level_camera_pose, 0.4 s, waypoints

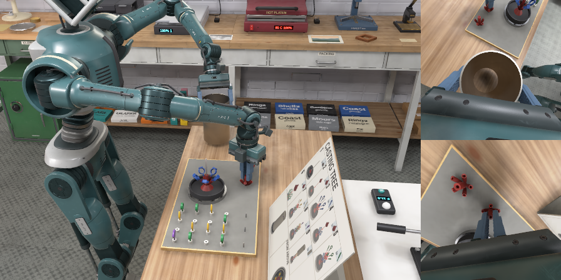R 96 816 1118, 0 100 0, 77 0 -64, 11. L 4 718 1412, 7 83 -56, -99 0 -14, 99. Base. Camera 866, -1 52 85, 100 2 0
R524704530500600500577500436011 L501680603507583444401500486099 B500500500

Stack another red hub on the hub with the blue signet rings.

R524702529500600500577500436007 L501679603507583444401500486086
